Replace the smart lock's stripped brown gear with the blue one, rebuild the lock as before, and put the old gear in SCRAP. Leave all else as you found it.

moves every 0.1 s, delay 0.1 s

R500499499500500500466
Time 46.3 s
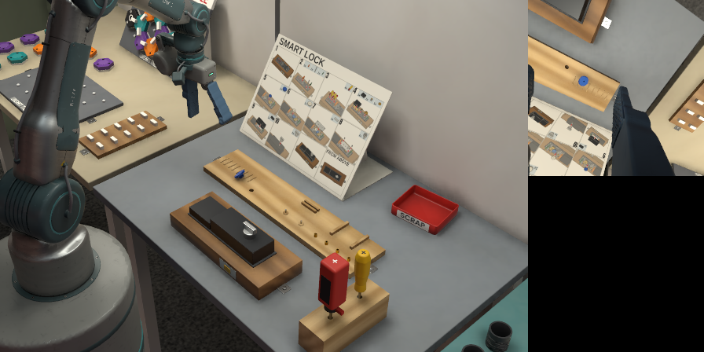C537 R455735626500600500420500560090e417620553

R502500494
R505501487500501500500
R510503474500502500500
R516506461500503500500
R520509452500504500500
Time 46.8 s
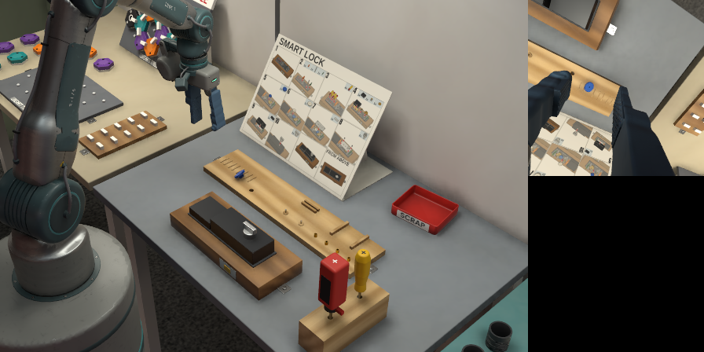C537 R458736618500600500421500562056e417619551

R522509449500504500500
R522509448500504500500
R522509448499504500500
R522510449499504499500
R522510449499504499500
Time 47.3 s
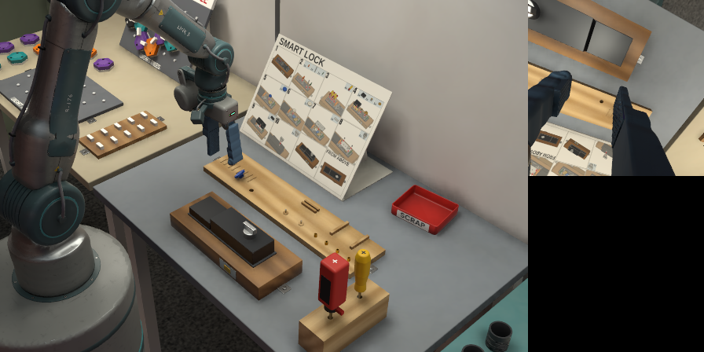C537 R470742592499600501426499568056e421615539

R521510449499504500500
R521509449499504500500
R521511450499504499500
R520512452499504499500
R517512461499503499500
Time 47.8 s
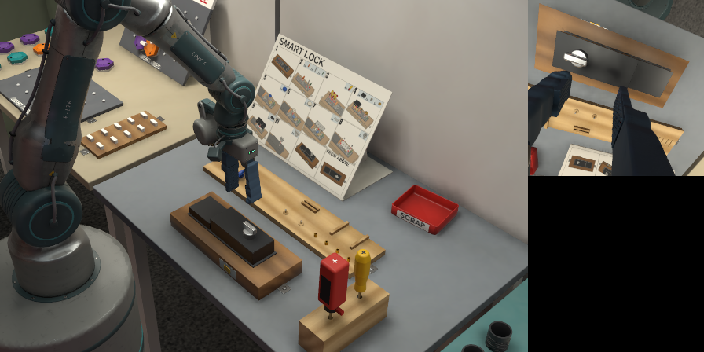C537 R482748565499600501432499573056e426614530

R511510473499502499500
R505507486
R501503495
hold
R499498500
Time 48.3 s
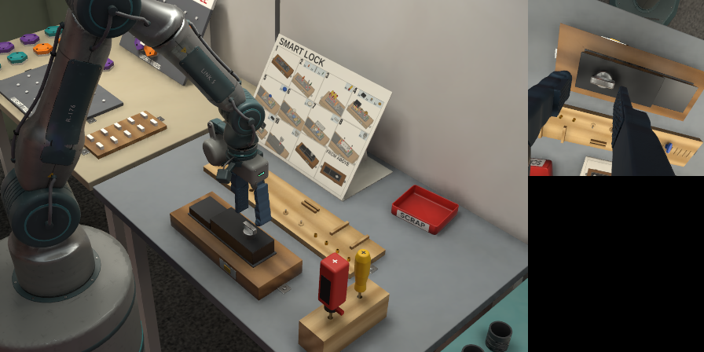C537 R486752555500600500433500575056e431616527

hold
hold
hold
R498498500
hold
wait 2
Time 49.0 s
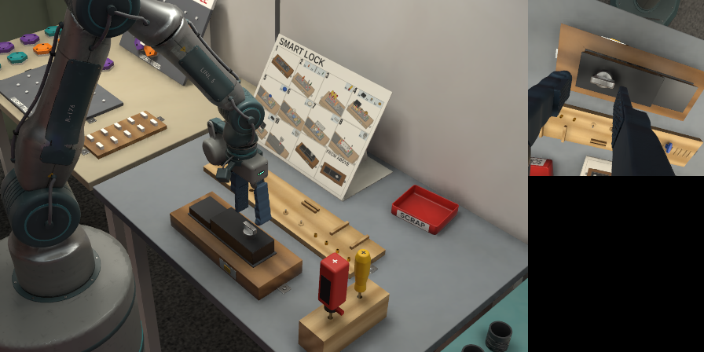C537 R486752555500600500433500575056e430615527

R498507499500501500500
R498516498
R498523498
R498524499
R499518498
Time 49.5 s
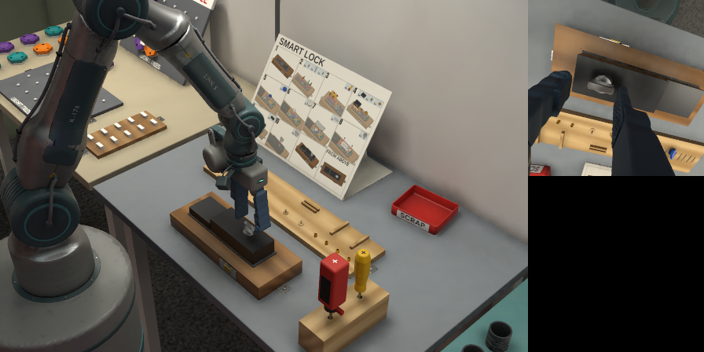C537 R486758555500600500434500575056e435618529

R500509498
R500502498
hold
hold
R499499500500500500460
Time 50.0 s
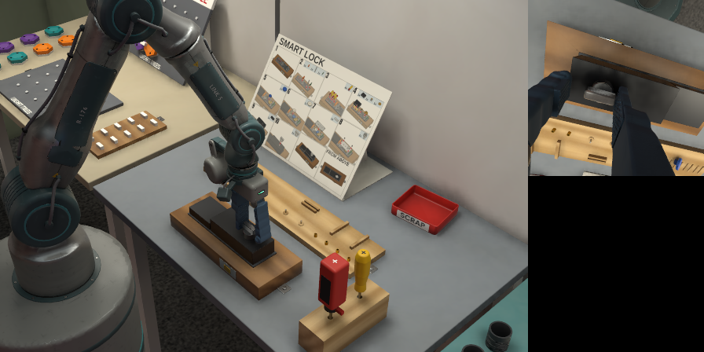C537 R486764554500600500434500575056e439620531

R499499500500500500460
R499499500500500500460
R498498499500500500460
R498498500500500500463
hold
hold
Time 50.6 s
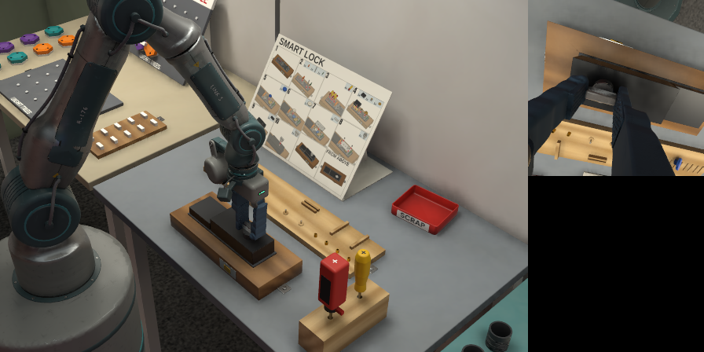C537 R486764554500600500434500575037e439620530

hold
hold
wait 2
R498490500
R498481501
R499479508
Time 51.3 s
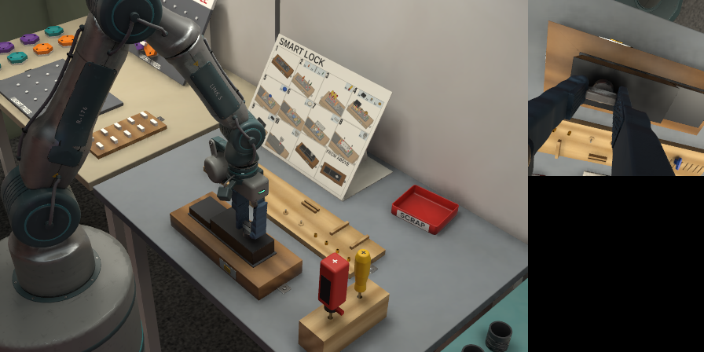C537 R486762554500600500434500575037e438620530

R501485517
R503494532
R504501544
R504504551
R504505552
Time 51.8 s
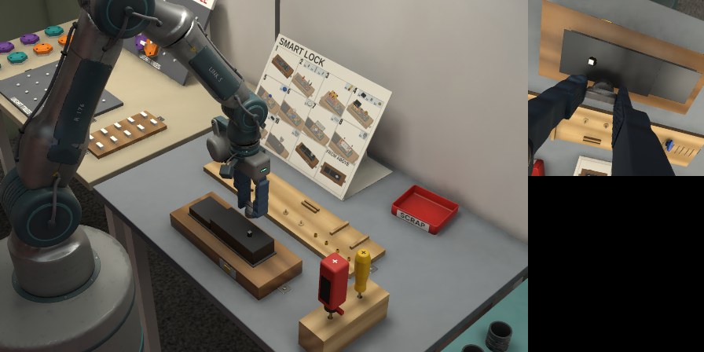C537 R487757567499600499434500575038e436620535

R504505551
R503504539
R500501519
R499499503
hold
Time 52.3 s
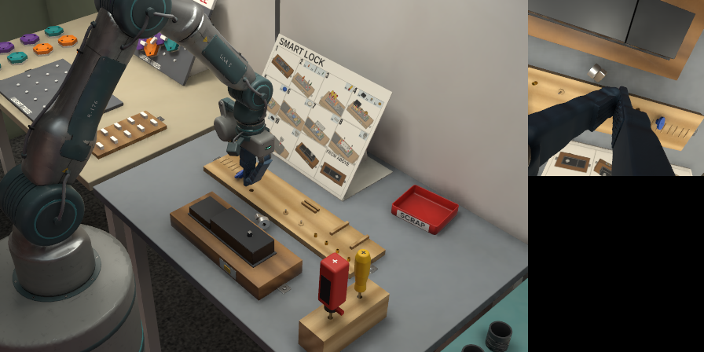C537 R490760589499600499434500575000e439626547

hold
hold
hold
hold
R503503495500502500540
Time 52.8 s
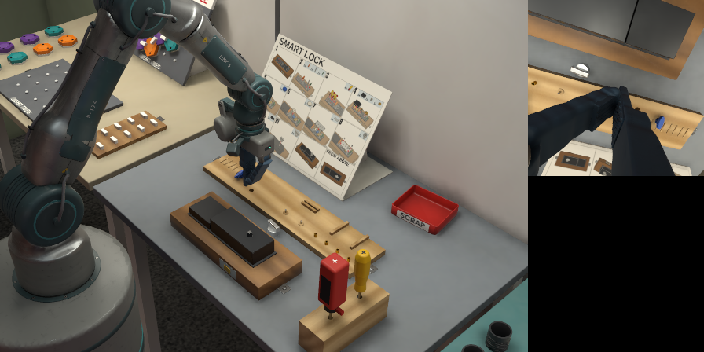C537 R490760588500600500434500575000e439626546

R509510490500503500540
R517520484500505500540
R521526481500507500540
R518524484500506499524
R510517490500503499500
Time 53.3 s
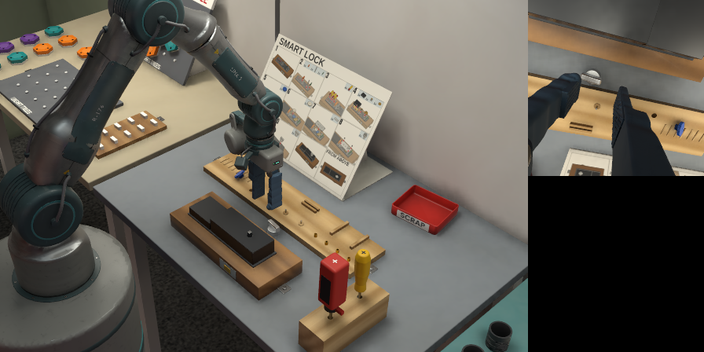C537 R496768583499600500440499580048e446631546

R503507495
hold
hold
R499499500
R499501500
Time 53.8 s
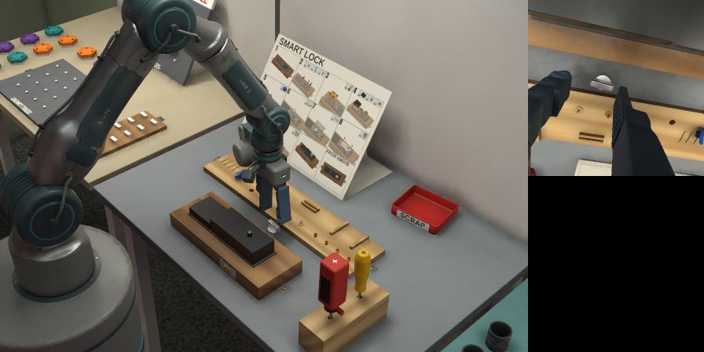C537 R499772580500600500442500581056e450633546

R499508500
R499515499
R499522499
R499524499
R499518499
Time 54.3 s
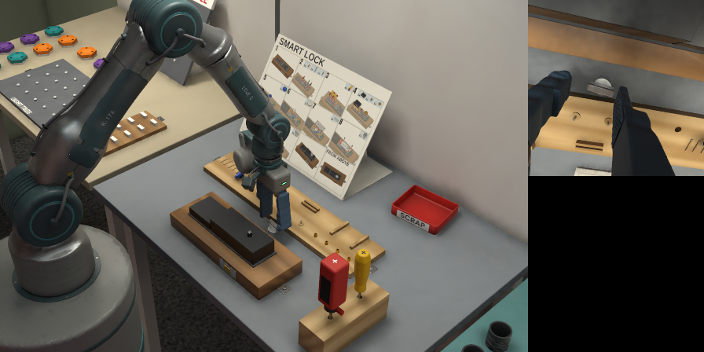C537 R499779580500600500442500581056e453637548

R500509498
hold
hold
hold
R499499500500500499460
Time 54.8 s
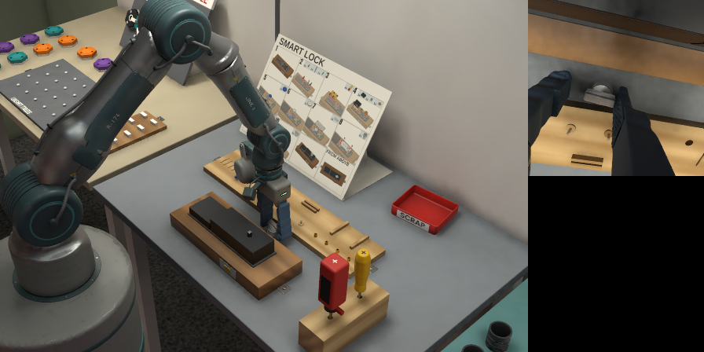C537 R500784579500600500442500581056e456640550

R499499500500500499460
R499499499500500500460
R499498499500500500460
R499499500500500500490
R499499500500500500490
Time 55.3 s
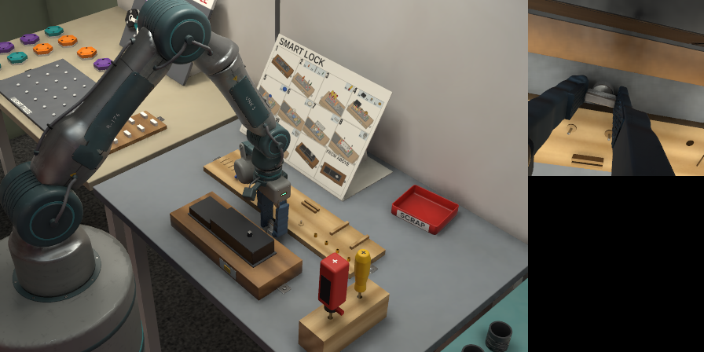C537 R500784579500600500442500581037e456640550

R499499500500500500490
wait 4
R498492500
R498484500
R498472499
R499462499
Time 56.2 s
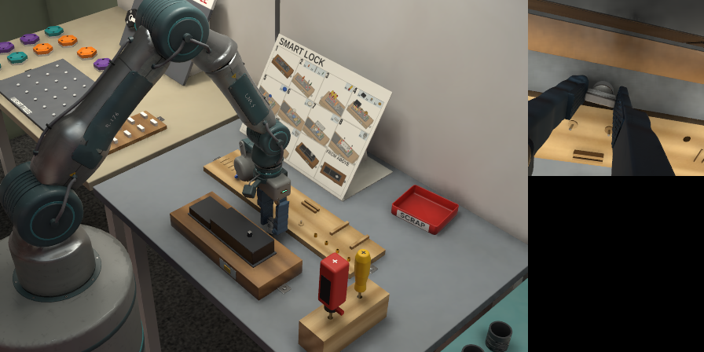C537 R500781579500600500442500581037e454638549

R499454500
R499453501
R498462505
R496476511500499500500
R491491525500497500500
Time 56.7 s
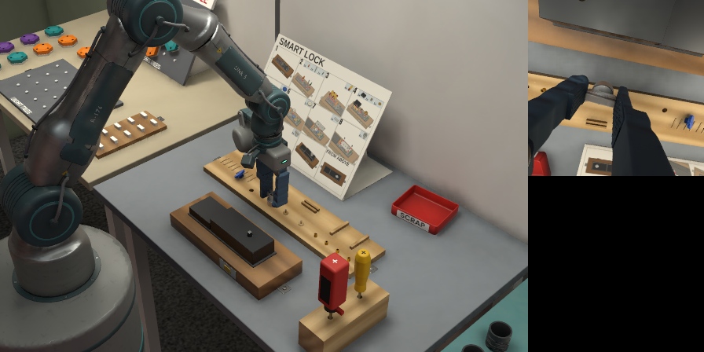C537 R500760580500600500442500581037e444627543

R486501538500496500500
R484510545499495500500
R484516546500495500500
R486528537501496500500
R490537526501497500500
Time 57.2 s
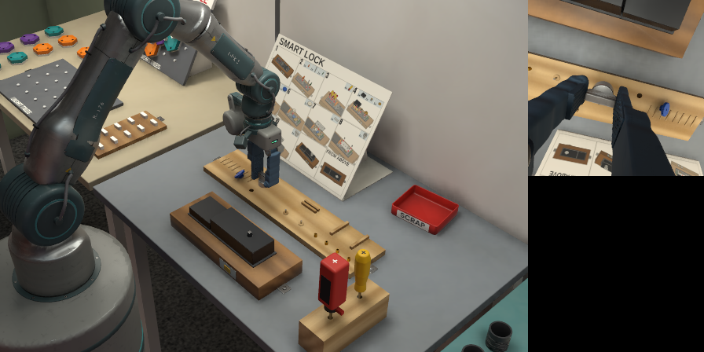C537 R493762599500600499436501577037e442632553

R495537514501498500500
R498530505
R499520500
R499511498
R499504499
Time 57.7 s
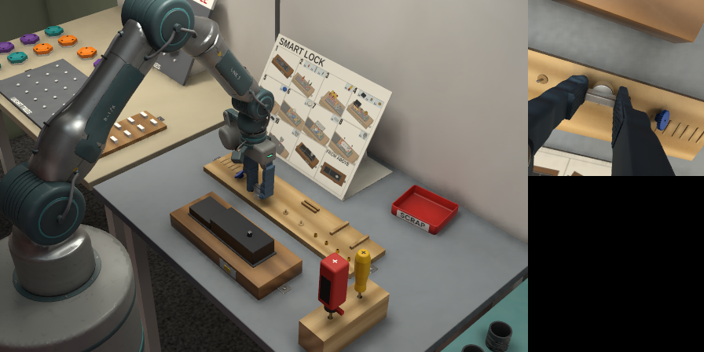C537 R491779607500600499434501575037e447642563

hold
hold
R499499499500500500510
hold
hold
hold
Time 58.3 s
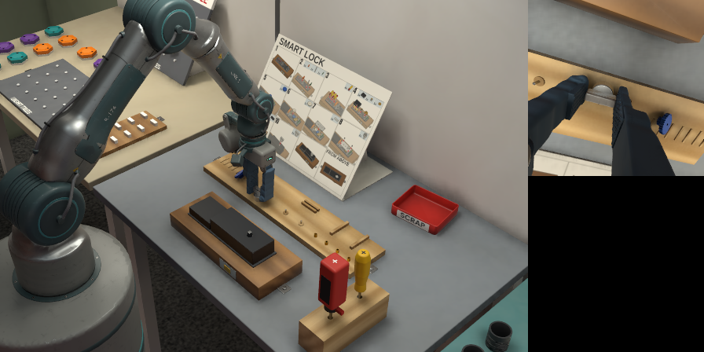C537 R491780607500600499434501575038e447643563

hold
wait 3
R498491501
R498480501
R498464499500498500500
R498454495500496500533
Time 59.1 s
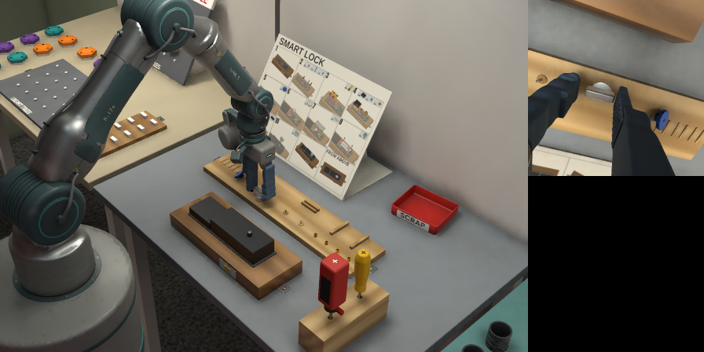C537 R490777607500600499434501575047e446641562

R495457485500488500500
R493469474500479500500
R492483467500474501500
R492492465500473501500
R492497465499472501500
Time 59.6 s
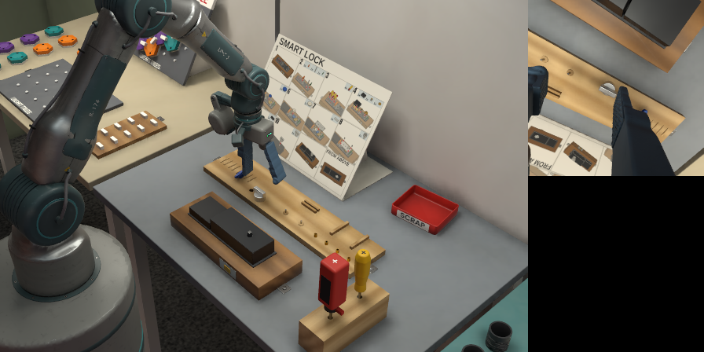C537 R488759598501600500416500554080e438628551

R492498465499471500500
R491498465500471500500
R491498465500472500500
R491498465499472500500
R491498465499472500500
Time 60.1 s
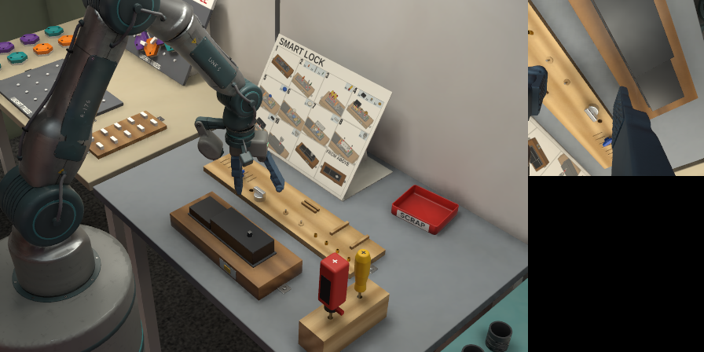C537 R484758579500600501400500505080e435622541

R491498465500472500500
R491498464500472500500
R491499463499472500500
R491501464499473500500
R493503470499478500500
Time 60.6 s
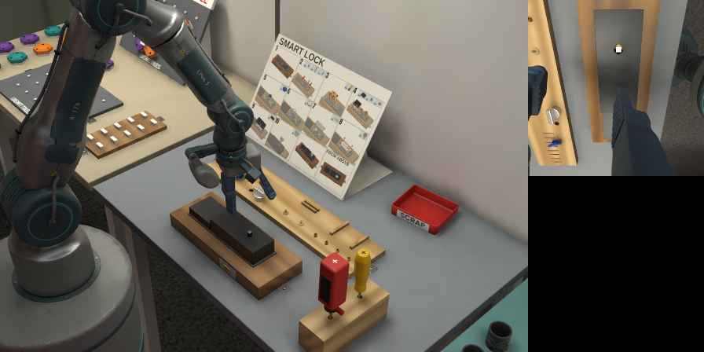C537 R480758560500600501411501454080e431617531

R494503478499484500500
R496501488499491500500
hold
hold
hold
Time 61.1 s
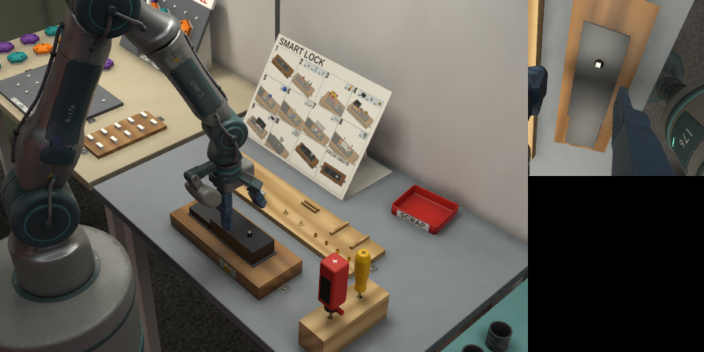C537 R478760550500600500425500433080e431616527

R499507499500501500500
R498516499
R498522500
R499523500
R500517500500500500500
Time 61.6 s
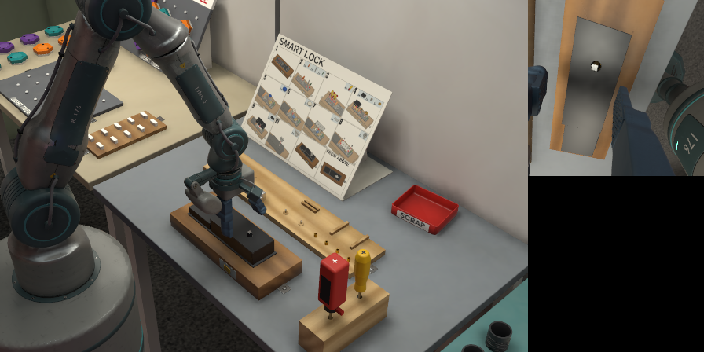C537 R478766550500600500425500434080e436618529

R501508501
R500502501
hold
hold
R499498500500500500460
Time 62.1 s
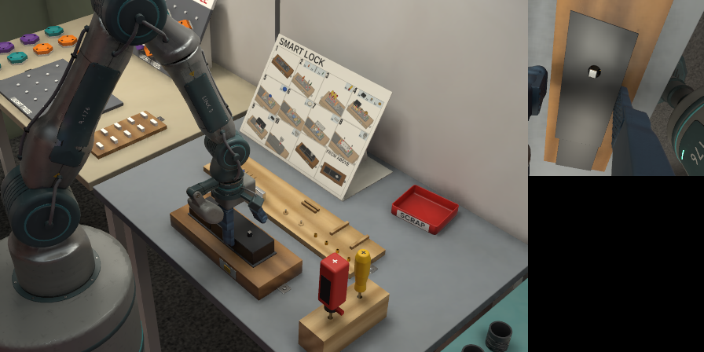C537 R478771551500600500425500434080e440621532

R499498500500500500460
R499499500500500500460
R499499500500500500460
R499499500500500500490
R498499500500500500490
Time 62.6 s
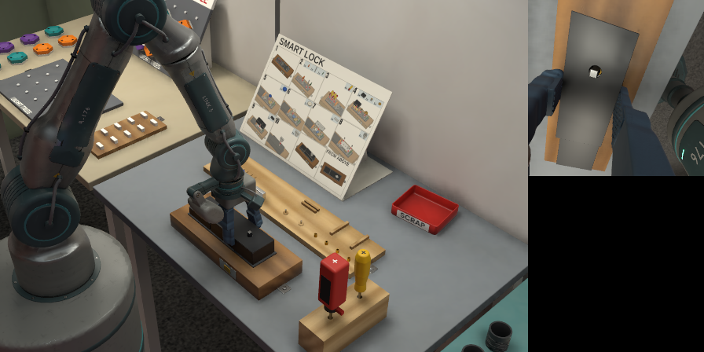C537 R479771551500600500425500434063e440621532

R498499500500500500490
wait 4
R498495500
R498490500
R499483499
R499479499
R499473500
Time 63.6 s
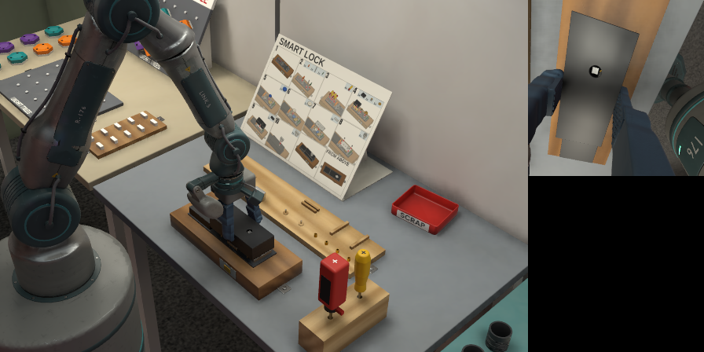C537 R479766551500600500425500434063e438619530

R498470502
R495475507
R490483516
R482492529
R475499539
